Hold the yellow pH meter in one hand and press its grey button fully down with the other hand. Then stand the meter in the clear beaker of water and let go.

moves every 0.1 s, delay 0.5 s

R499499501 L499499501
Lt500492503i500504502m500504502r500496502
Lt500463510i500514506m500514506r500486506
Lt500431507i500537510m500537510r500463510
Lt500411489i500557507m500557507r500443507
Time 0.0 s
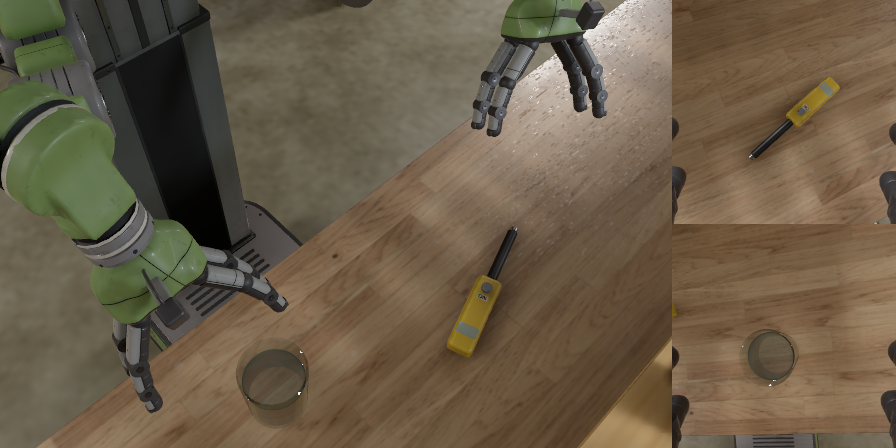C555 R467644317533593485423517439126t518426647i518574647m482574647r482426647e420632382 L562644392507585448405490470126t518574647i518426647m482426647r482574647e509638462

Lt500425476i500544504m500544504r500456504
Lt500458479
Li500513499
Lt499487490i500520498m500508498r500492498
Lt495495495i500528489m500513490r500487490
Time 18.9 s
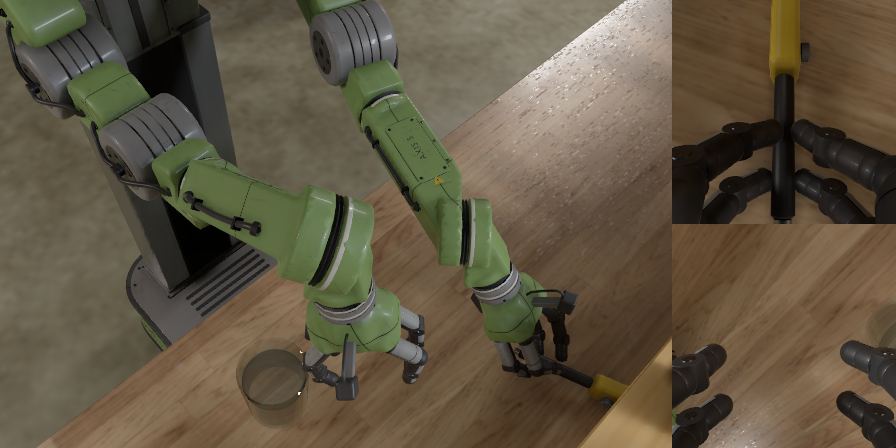C555 R508672323519598499402519504071t519457646i518543647m482543647r482457647e446639375 L570706338554579471453500412005t518512645i518491645m482486647r482514647e504643426

Lt500503500i500497501m500510496r500490496
Lt500507502i500491503m500504499r500496499
Li500492503
Lt500499500i500501500m500511496r500488496
Lt500485493i500520489m500527486r500473486
Lt500475486i500533478m500539474r500461474
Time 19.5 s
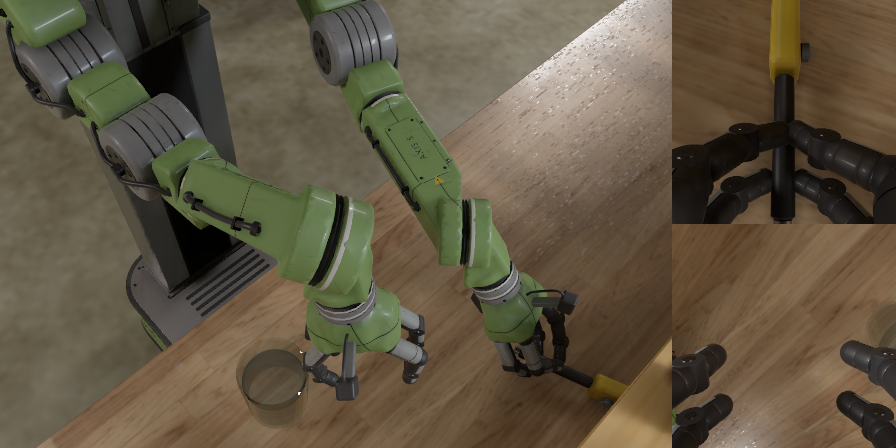C555 R508672323519598499402519504071t519457646i518543647m482543647r482457647e446639375 L570706338554579471453500412000t518508643i518497642m482487646r482513646e504643426

Lm500540473r500461473
Lt500487493i500519488m500533481r500468481
Lt500493497i500510495m500524488r500476488
Lt500500499i500501500m500515494r500485494
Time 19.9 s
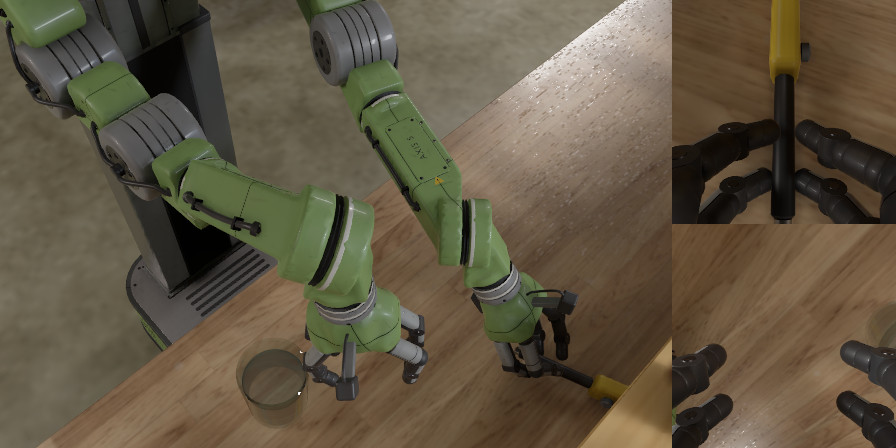C555 R508672323519598499402519504071t519457646i518543647m482543647r482457647e446639375 L570706338554579471453500412007t518513645i518490644m482486647r482513647e504643426

Lt500507502i500491504m500505498r500495498
Lt500507503i500491504m500504499r500496499
Lt500505502i500493503
Lt500491496i500512494m500520491r500480491
Lt500478489i500529482m500534480r500466480
Lt500475486i500533477m500540473r500460473
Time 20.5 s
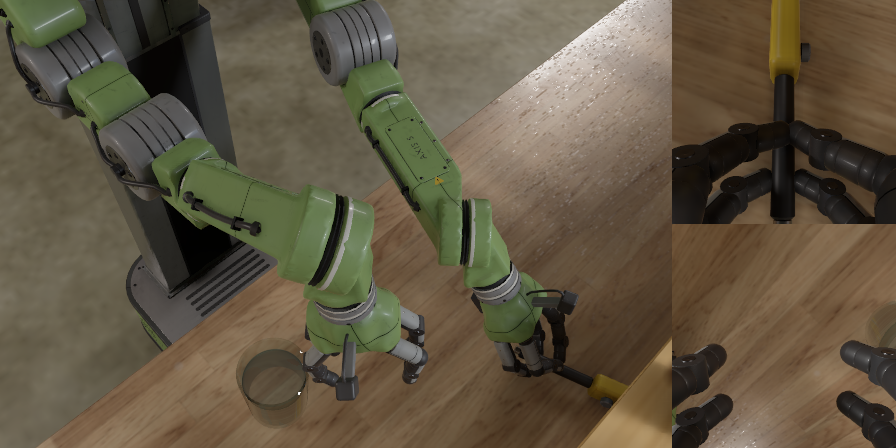C555 R508672323519598499402519504071t519457646i518543647m482543647r482457647e446639375 L570706338554579471453500412000t518509643i518496642m482487646r482513646e504643426

Lt500483491i500523485m500537477r500464477
Lt500490495i500515492m500528485r500472485
Lt500497498i500506497m500520491r500480491
Lt500504501i500496502m500510496r500490496
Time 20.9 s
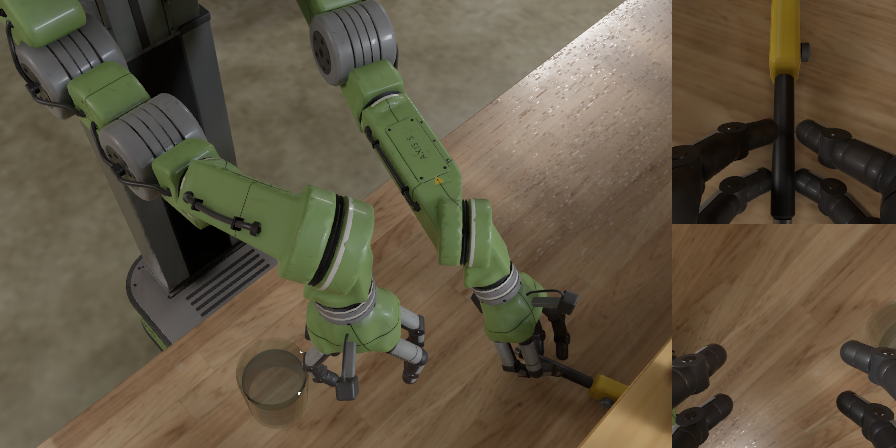C555 R508672323519598499402519504071t519457646i518543647m482543647r482457647e446639375 L570706338554579471453500412005t518512644i518492644m482487646r482513647e504643426

Lt500508503i500490504m500504499r500496499
hold
Lt500493497i500509495m500519491r500481491
Lt500479489i500528483m500534480r500466480
Lt500475485i500533477m500540473r500460473
Lt500484490i500523485m500536477r500464477
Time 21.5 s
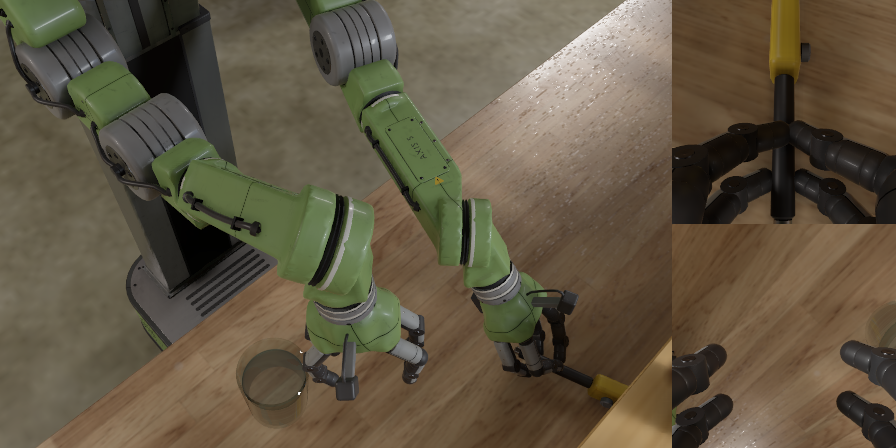C555 R508672323519598499402519504071t519457646i518543647m482543647r482457647e446639375 L570706338554579471453500412000t518510643i518495642m482487646r482513646e504643426

Lt500490495i500514493m500528485r500472485
Lt500497498i500505498m500519491r500480491
Lt500504501i500495502m500510496r500490496
Lt500508503i500490505m500504499r500496499
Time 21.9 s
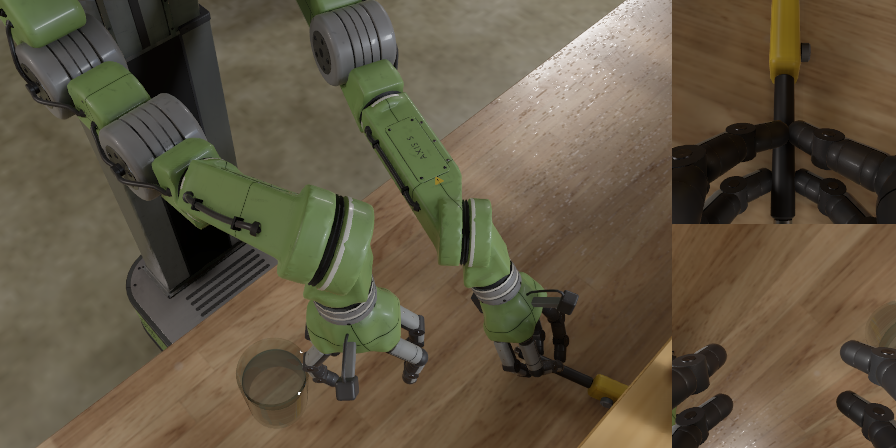C555 R508672323519598499402519504071t519457646i518543647m482543647r482457647e446639375 L570706338554579471453500412000t518508642i518497641m482487646r482513646e504643426

Li500490504
Lt500493497i500509495m500519491r500481491
Lt500479489i500527483m500534480r500466480
Lt500475486i500533477m500540473r500460473
Lt500484491i500522485m500536477r500464477
Lt500491495i500514493m500528485r500472485
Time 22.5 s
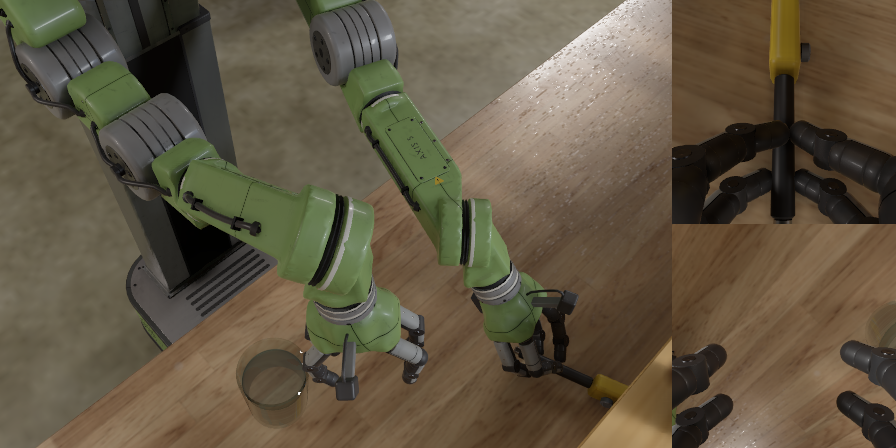C555 R508672323519598499402519504071t519457646i518543647m482543647r482457647e446639375 L570706338554579471453500412007t518514644i518491644m482486646r482514647e504643426

Lt500498498i500505498m500519491r500480491
Lt500504501i500495502m500510496r500490496
Lt500508503i500490505m500504499r500496499
hold
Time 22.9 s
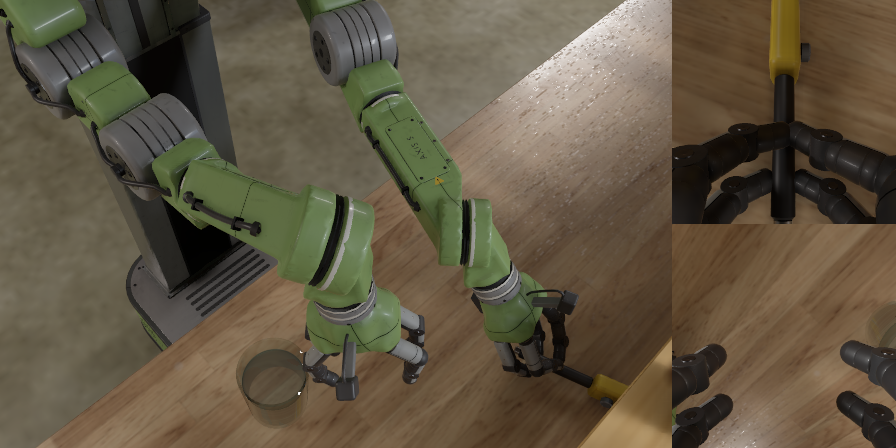C555 R508672323519598499402519504071t519457646i518543647m482543647r482457647e446639375 L570706338554579471453500412000t518507642i518497640m482488646r482512646e504643426

Lt500493497i500509496m500519491r500481491
Lt500479490i500527483m500534481r500466480
Lt500475486i500533477m500540473r500460473
Lt500484491i500522485m500536477r500463477
Lt500491495i500514492m500528485r500471485
Lt500498499i500505498m500519491r500480491
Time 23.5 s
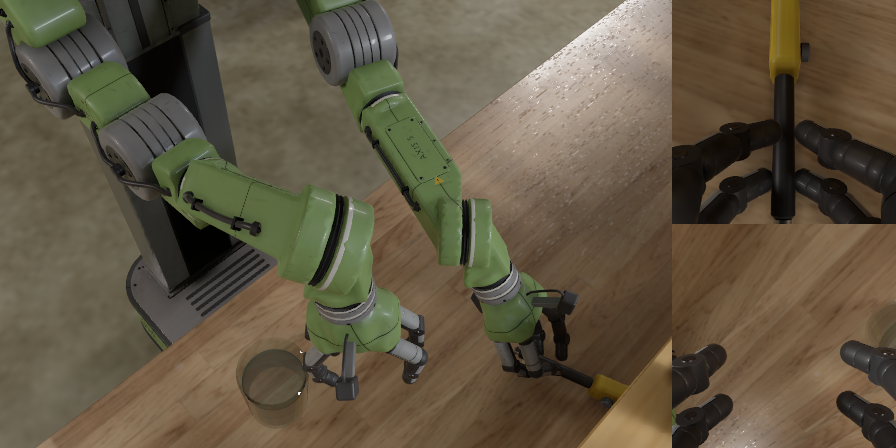C555 R508672323519598499402519504071t519457646i518543647m482543647r482457647e446639375 L570706338554579471453500412010t518515644i518489645m482486646r482514647e504643426

Lt500505501i500496502m500510496r500490496
Lt500508503i500490505m500504499r500496499
Li500491504
Lt500493497i500508495m500519491r500480491
Lt500479490i500527483m500533481r500466480
Lt500475486i500533477m500540473r500460473
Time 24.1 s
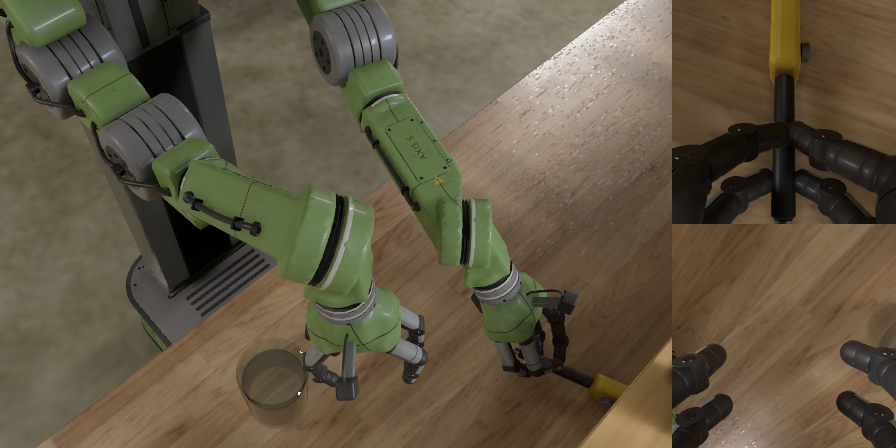C555 R508672323519598499402519504071t519457646i518543647m482543647r482457647e446639375 L570706338554579471453500412000t518509642i518497641m482487646r482513646e504643426

Lt500484491i500522486m500536477r500464477
Lt500491495i500514493m500528485r500472485
Lt500498499i500505498m500519491r500480491
Lt500505501i500495502m500510496r500490496
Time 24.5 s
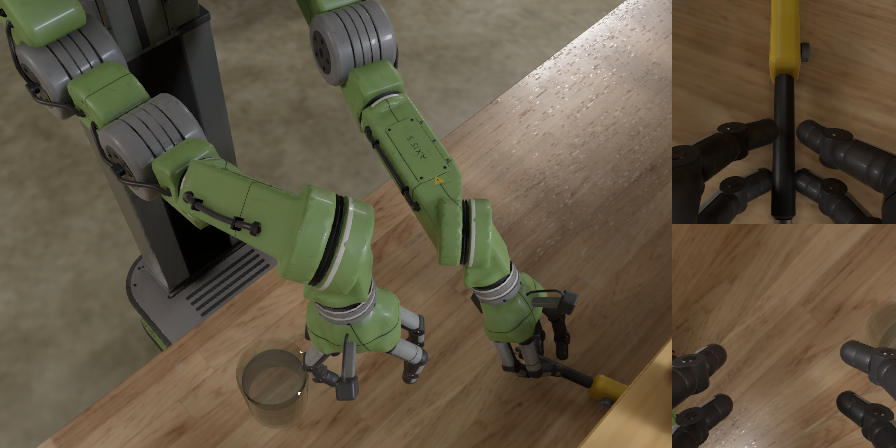C555 R508672323519598499402519504071t519457646i518543647m482543647r482457647e446639375 L570706338554579471453500412006t518513644i518491644m482487646r482513647e504643426

Lt500508503i500490505m500504499r500496499
hold
Lt500493497i500509496m500519491r500481491
Lt500479490i500528483m500534481r500466480
Lt500475486i500533476m500540473r500460473
Lt500484491i500523484m500536477r500463477
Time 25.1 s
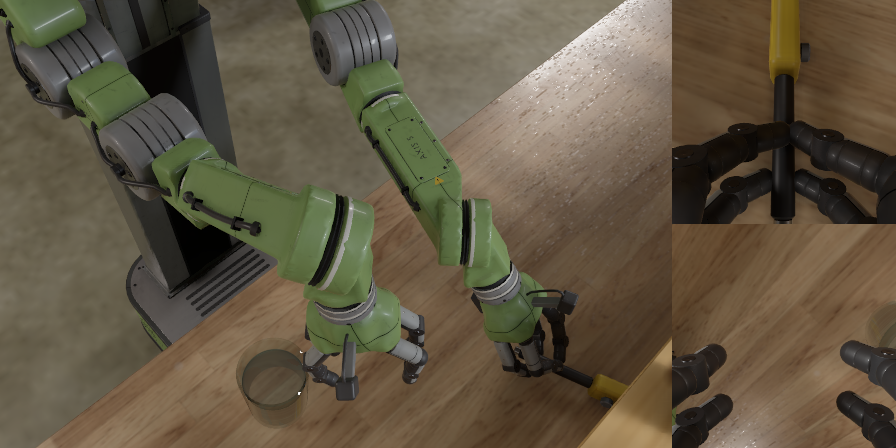C555 R508672323519598499402519504071t519457646i518543647m482543647r482457647e446639375 L570706338554579471453500412000t518511643i518495642m482487646r482513646e504643426

Lt500491495i500514492m500528485r500471485
Lt500498499i500505498m500519491r500480491
Lt500505501i500495502m500510496r500490496
Lt500508503i500490504m500504499r500496498
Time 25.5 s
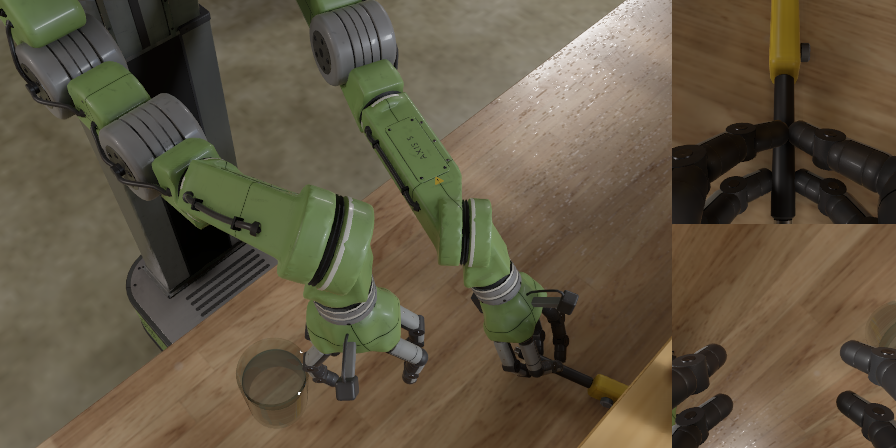C555 R508672323519598499402519504071t519457646i518543647m482543647r482457647e446639375 L570706338554579471453500412000t518507642i518497641m482488646r482513646e504643426

hold
Lt500493497i500509496m500519491r500480491
Lt500479490i500527484m500533481r500466481
Lt500475486i500533477m500539473r500460473
Lt500484491i500523485m500536477r500463477
Lt500491495i500514492m500528485r500472485
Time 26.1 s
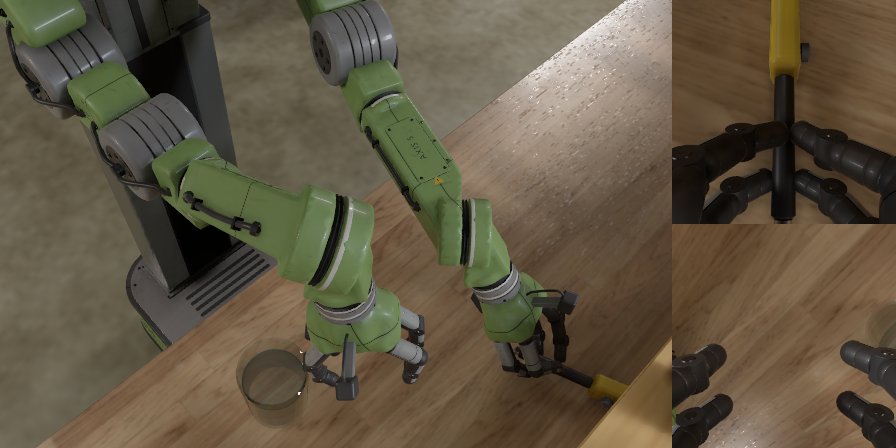C555 R508672323519598499402519504071t519457646i518543647m482543647r482457647e446639375 L570706338554579471453500412007t518514644i518491644m482487646r482514646e504643426

Lt500498498i500505497m500519491r500480491
L495499504t500505501i500496502m500510496r500490496
L488499509t500508503i500490505m500504499r500496499
L482499515500502500500
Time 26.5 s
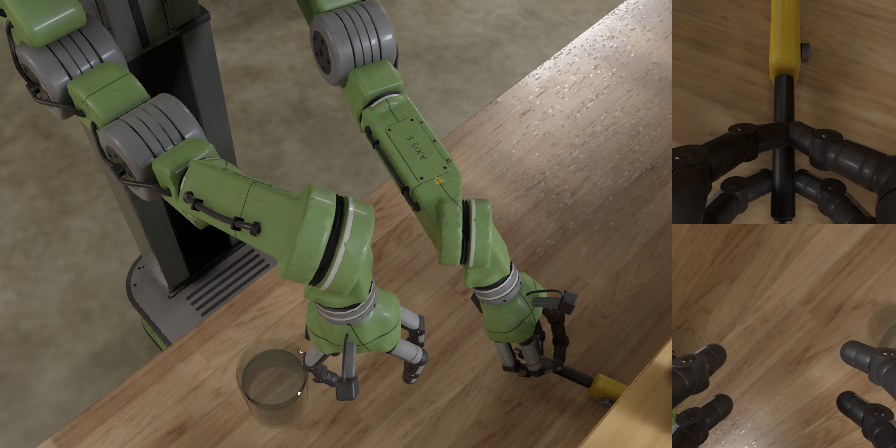C555 R508672323519598499402519504071t519457646i518543647m482543647r482457647e446639375 L570706338554579471453500412000t518507642i518497641m482488646r482512646e504643426

L478499522500504500500t500493498i500508496m500519492r500481492
L477499528500508500500t500479490i500527483m500534481r500466481
L477500533500513500500t500475486i500533476m500540473r500460473
L480500536501516500500t500484491i500523485m500536477r500463477
L484500536501517499500t500491495i500514492m500528484r500471484
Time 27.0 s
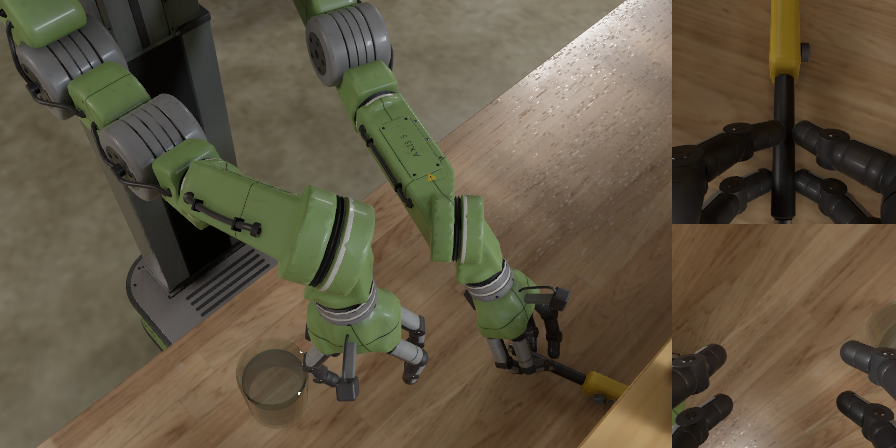C555 R508672323519598499402519504071t519457646i518543647m482543647r482457647e446639375 L567706340554579471453499412007t518514644i518491644m482486646r482514646e502646428

L487499534500518499500t500498499i500505498m500519491r500480491
L489500532500519500500t500505501i500495502m500510496r500490496
L491500531500519500500t500508503i500490505m500504499r500496499e493512531
L492500529500518500500e494510527
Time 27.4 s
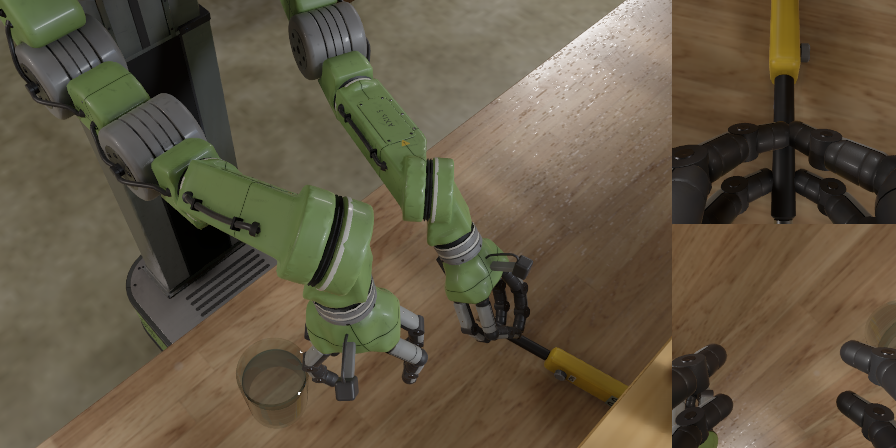C555 R508672323519598499402519504071t519457646i518543647m482543647r482457647e446639375 L556706353548579462438500421000t518507642i518497640m482488646r482512646e494659447

L493500528500518500500t500493497i500509496m500519491r500480491e495507523
L494499526501519500500t500479489i500527483m500534480r500466480e496503519
L494500526501519500500t500475486i500533477m500540473r500460473e497502516
L494500524500518501500t500484491i500522485m500536477r500463477e498502513
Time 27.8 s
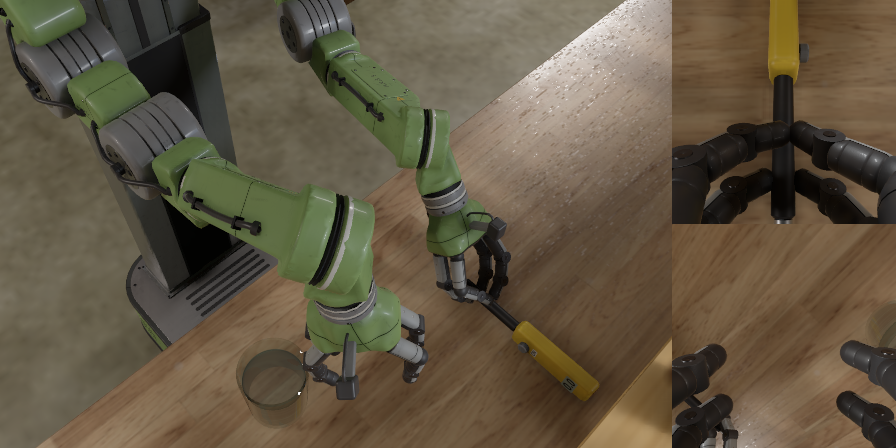C555 R508672323519598499402519504071t519457646i518543647m482543647r482457647e446639375 L551705366537578450420500440003t518512643i518493643m482487646r482514647e489665464

L494500524500518501500t500491495i500514492m500528485r500471484
L493500522500518500500t500498499i500505498m500519491r500480491
L491499520500517500500t500505502i500496502m500510496r500490496
L490500519500515500500t500508503i500490504m500504499r500496498
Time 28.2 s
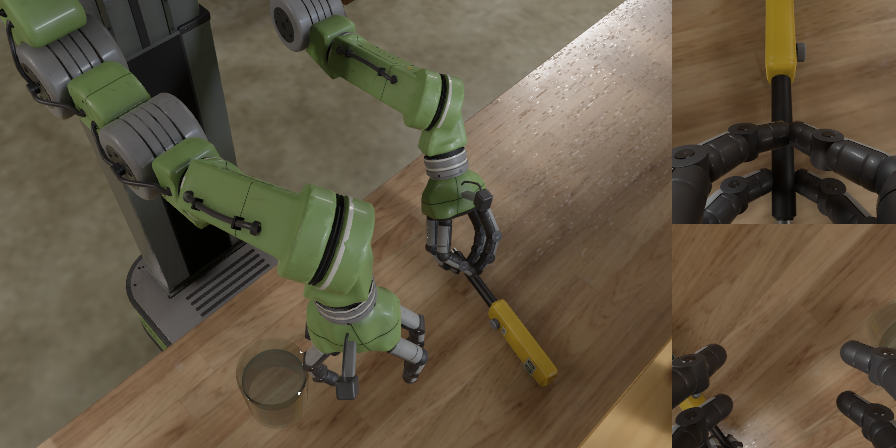C555 R508672323519598499402519504071t519457646i518543647m482543647r482457647e446639375 L548705376525579443408501461000t518507641i518497641m482488646r482513646e487667472

L490499516500513500500
L490500514500510500500t500493497i500508496m500519491r500480491
L493499509500507500500t500479490i500527484m500533481r500466481
L496500505t500475486i500533477m500539473r500460473
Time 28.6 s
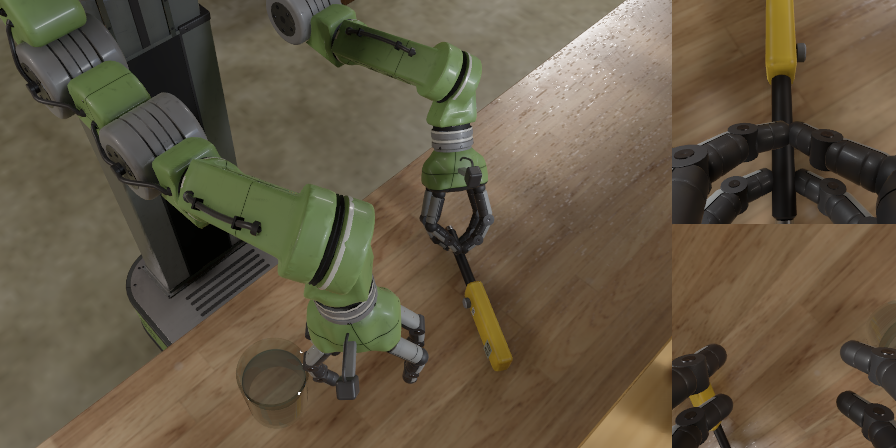C555 R508672323519598499402519504071t519457646i518543647m482543647r482457647e446639375 L545706385509579439401500485000t518508642i518496641m482487646r482513646e485668477

Lt500484491i500523485m500536477r500463477
Lt500491495i500514492m500528485r500471484
Lt500498499i500505498m500519492r500480491
Lt500505501i500495502m500510496r500490496
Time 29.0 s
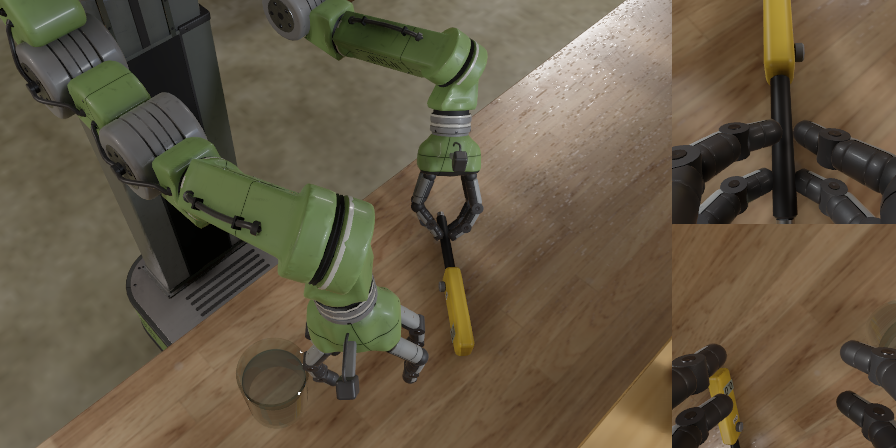C555 R508672323519598499402519504071t519457646i518543647m482543647r482457647e446639375 L541706391499578438400501502000t518509642i518495642m482487646r482513646e484668480

Lt500508503i500490505m500504499r500496499
L499500500
Lt500493497i500509496m500519491r500480491
Lt500479489i500528483m500533480r500466480
Lt500475486i500533477m500540473r500460473
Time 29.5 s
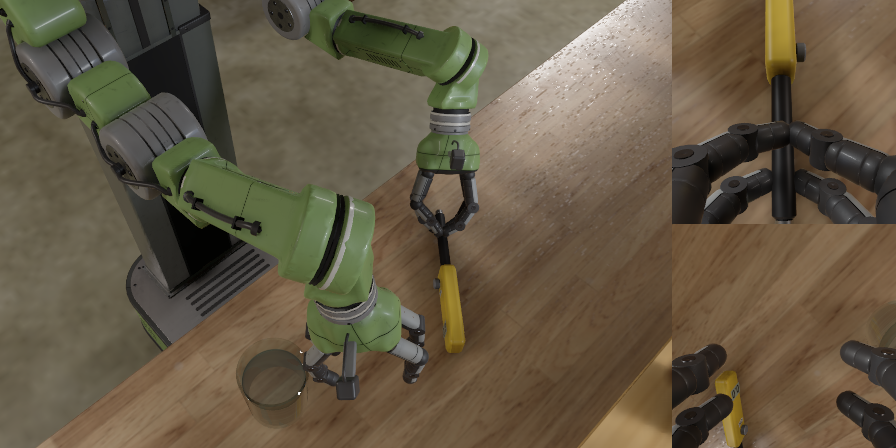C555 R508672323519598499402519504071t519457646i518543647m482543647r482457647e446639375 L540706392498579438400500504000t518509642i518496641m482487646r482513646e483668480

Lt500484491i500522485m500536478r500464477
Lt500491496i500514492m500528485r500472485
Lt500498499i500505498m500519492r500480491
Lt500505501i500496502m500510496r500490496
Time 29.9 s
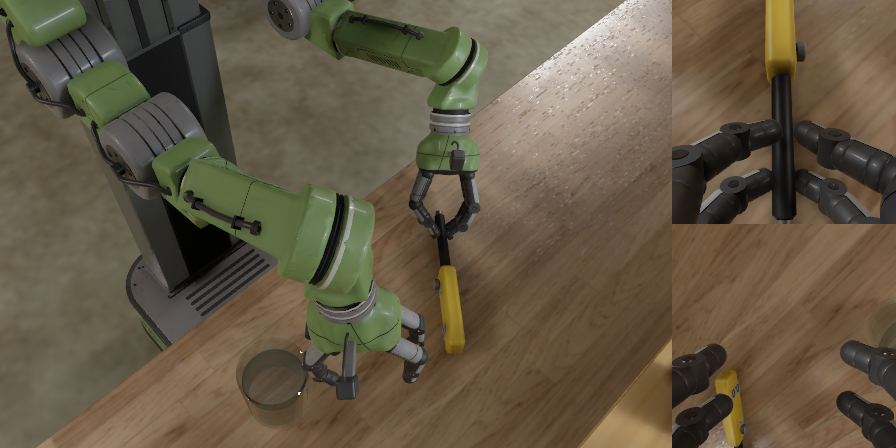C555 R508672323519598499402519504071t519457646i518543647m482543647r482457647e446639375 L540706391498579438400500504000t518508642i518497641m482487646r482513646e483668480

Lt500508503i500490504m500504499r500496499
hold
Lt500495498i500505497m500516493r500484493
Lt500481491i500525486m500531483r500469483
Lt500475486i500534477m500540473r500460473
Lt500483490i500524484m500537476r500463476
Lt500490494i500515491m500529484r500471483
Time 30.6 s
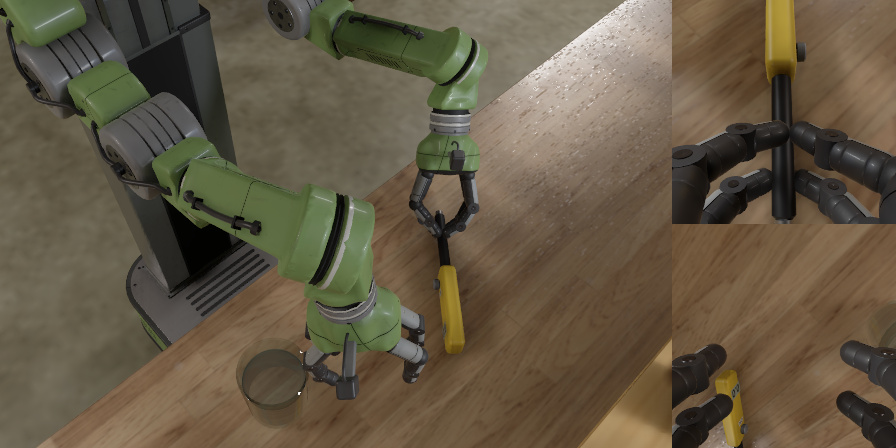C555 R508672323519598499402519504071t519457646i518543647m482543647r482457647e446639375 L540706391498579438400500504003t518512643i518493643m482487646r482513646e483668480

Lt500497498i500506497m500520490r500479490
Lt500504501i500496502m500511496r500489496
Lt500508503i500489505m500504499r500496499
hold
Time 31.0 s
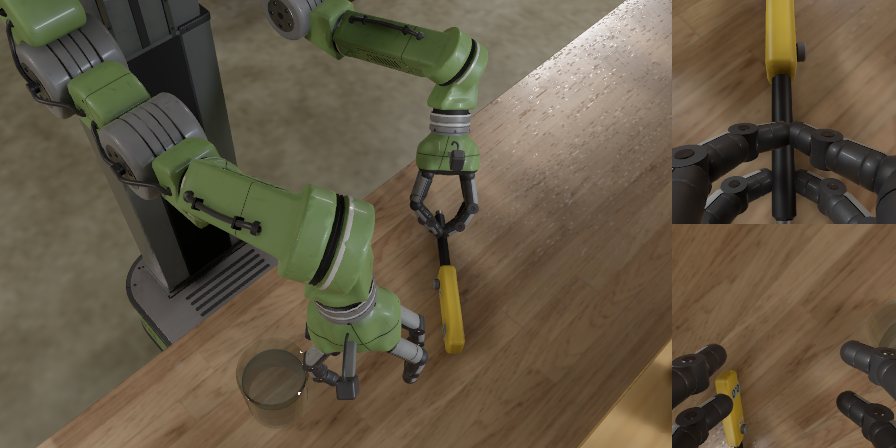C555 R508672323519598499402519504071t519457646i518543647m482543647r482457647e446639375 L540706391498579438400500504000t518507642i518497641m482488646r482513646e483668480

Lt500495498i500507497m500518492r500482492
Lt500480490i500526484m500532481r500467481
Lt500475486i500534476m500540473r500460473
Lt500481489i500525482m500539474
Lt500488494i500517490m500531482r500468482
Lt500495498i500508496m500523489r500477489
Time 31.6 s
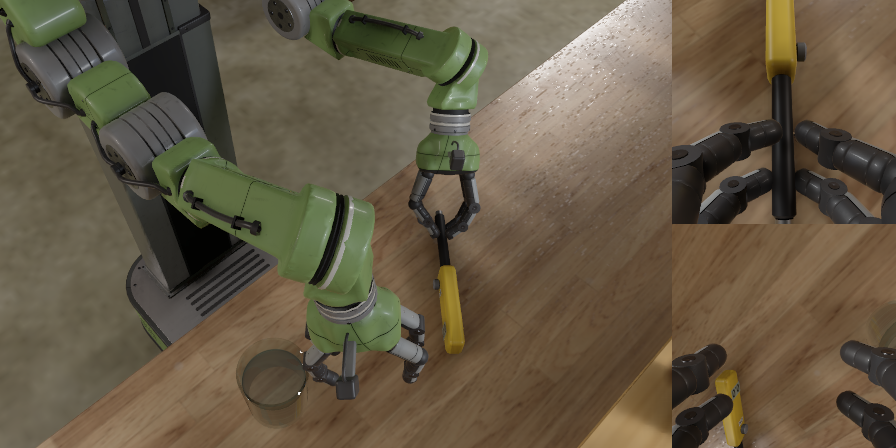C555 R508672323519598499402519504071t519457646i518543647m482543647r482457647e446639375 L540706392498579438400500504010t518515644i518489645m482487646r482514647e483668480

Lt500502501i500499501m500514495r500486494
Lt500509503i500489505m500504499r500496499
Li500490504
Lt500499500i500501500m500513495r500487495
Lt500484492i500522487m500528485r500471484
Lt500474485i500535476m500540473r500459473
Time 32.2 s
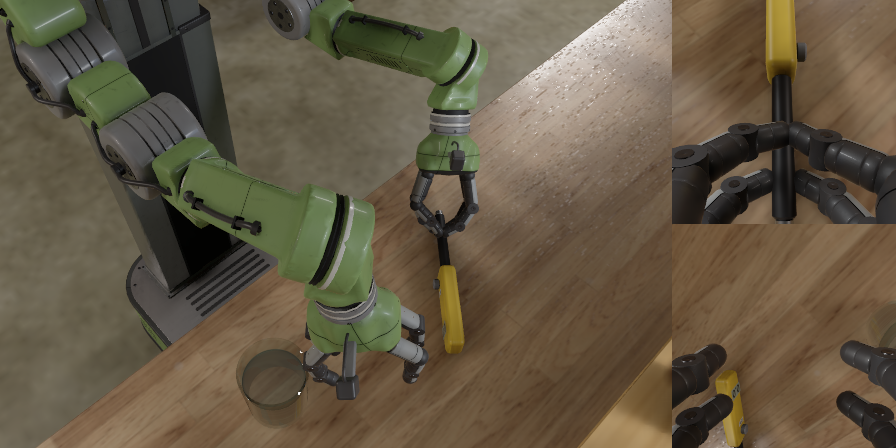C555 R508672323519598499402519504071t519457646i518543647m482543647r482457647e446639375 L540706391498579438400500504000t518508642i518497641m482488646r482513646e483668480

Lt500480488i500526481r500460473
Lt500488494i500517490m500531482r500468482
Lt500495498i500508497m500523489r500477489
Lt500502500i500499501m500514494r500486494
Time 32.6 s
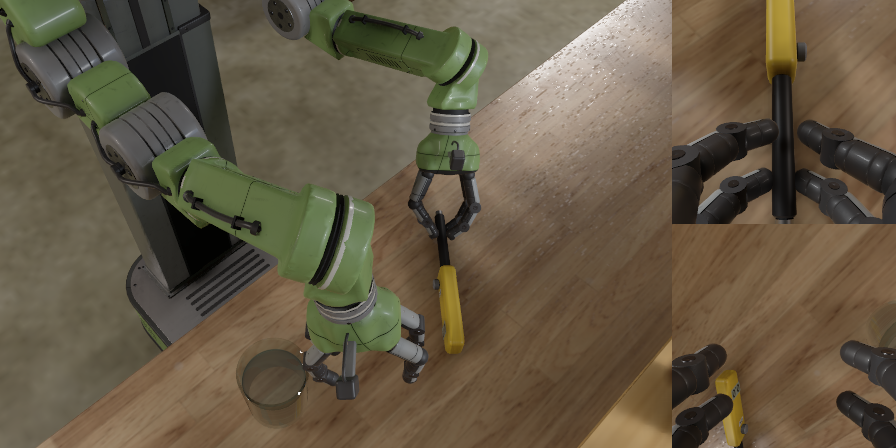C555 R508672323519598499402519504071t519457646i518543647m482543647r482457647e446639375 L540706392498579438400500504010t518515644i518489645m482487646r482514647e483668480

Lt500508503i500489505m500504499r500496499
hold
Lt500499500i500501500m500513495r500487495
Lt500484493i500522488m500528485r500471485
Lt500474486i500535476m500540473r500459473
Lt500480489i500527481r500460473
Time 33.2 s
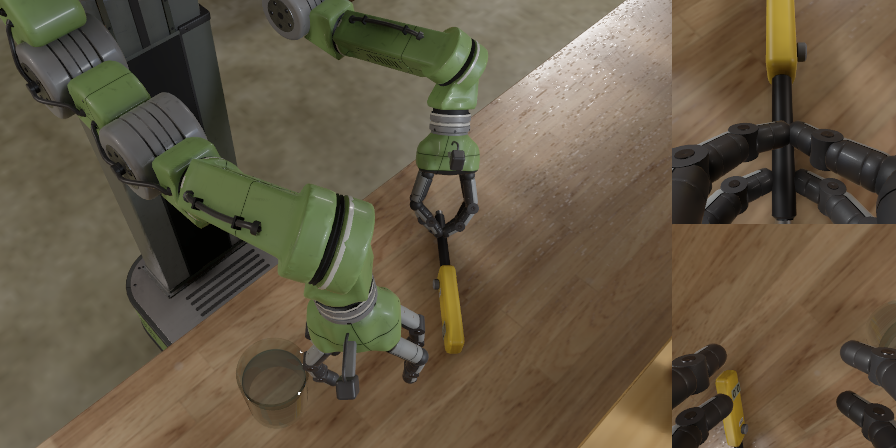C555 R508672323519598499402519504071t519457646i518543647m482543647r482457647e446639375 L540706391498579438400500504000t518509642i518497641m482487646r482513646e483668480

Lt500488493i500517489m500532482r500468481
Lt500493496i500511493m500526486r500474486
R504501506 Lt500501499i500501498m500517492r500483491
R510503512 L499498501t500519503i500480505m500495499r500505499
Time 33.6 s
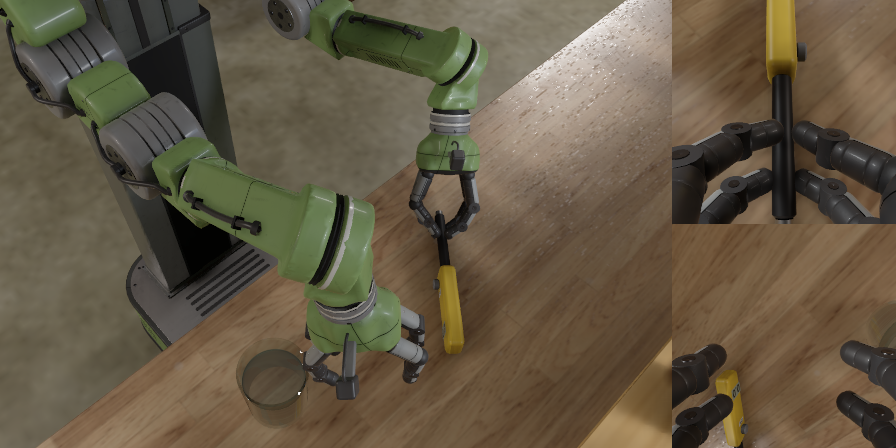C555 R508672323519598499402519504071t519457646i518543647m482543647r482457647e446639375 L540706391498579438400500504000t518509642i518496642m482487646r482513646e483668480

R515505516501499500500 Lt500533504i500463506m500477500r500522500
R517505518 L500497502t500529504i500464506m500474501r500526501
R518505520 L500490504i500479501
R519507522501499500500 L501482507t500504500m500491500r500509500
R520507522 L504475509502499499500m500498500
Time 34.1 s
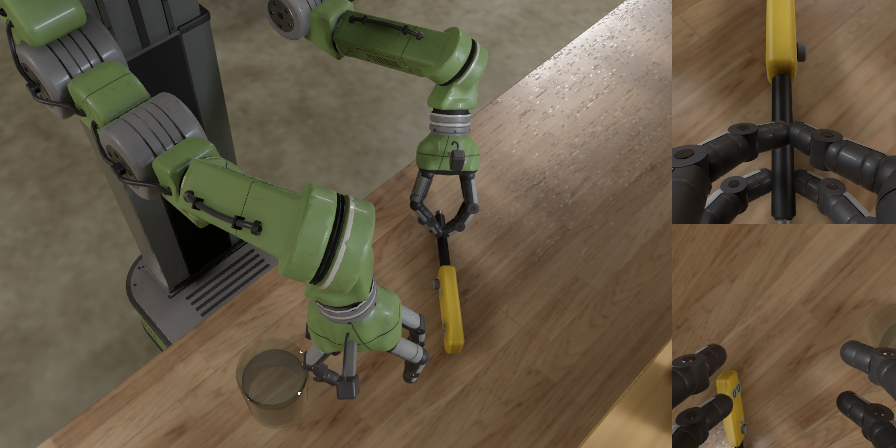C555 R509672323519598499402519504071t519457646i518543647m482543647r482457647e447639375 L540706391498579438400500504000t518508642i518497641m482487646r482513646e483668480

R520508522501499500500 L507472511505497497500t500499500i500501500
R521508521501499500500 L510471511508495494500t500498500
R520510522502499500500 L512472511510494492500
R519510520501499500500 L515473511512493491500
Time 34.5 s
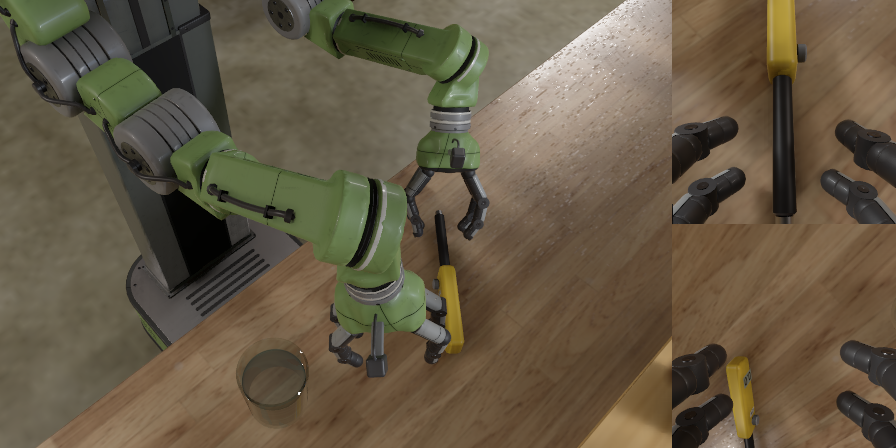C555 R517675332519598500402519503071t519457646i518543647m482543647r482457647e451640379 L540703392498579438400500504065t518541647i518460647m482463647r482537647e483667481

R517511518501499500500 L517474512513493490500i500501500
R515511516502499500500 L519475512512493491500
R512511513502499500500 L520477512510494492500t500499500i500501500
R509511509501499499500 L519479510508495493500
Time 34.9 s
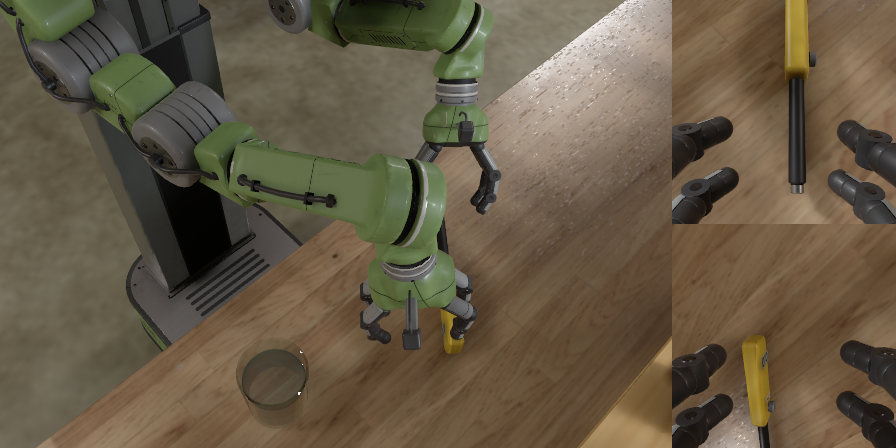C555 R526679341518598503402518502071t519457646i518543647m482543647r482457647e456641383 L544692397506583445400506499064t518540646i518460647m482462647r482538647e485662479

R506511507501499499500 L517482509507496494500
R502507504501499500500 L511489507
R500502502
hold
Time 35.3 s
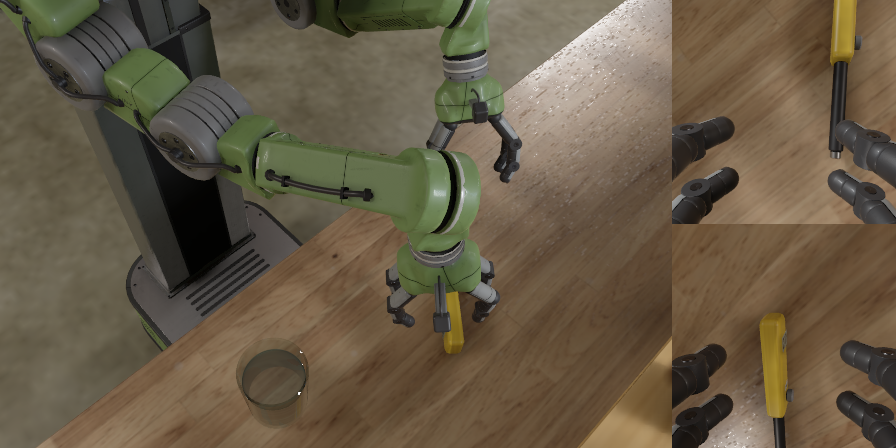C555 R533683347517598505401517501071t519457646i518543647m482543647r482457647e459641384 L551683402520589459402519492062t518539646i518461647m482462647r482538647e487659476

hold
hold
hold
R498499500
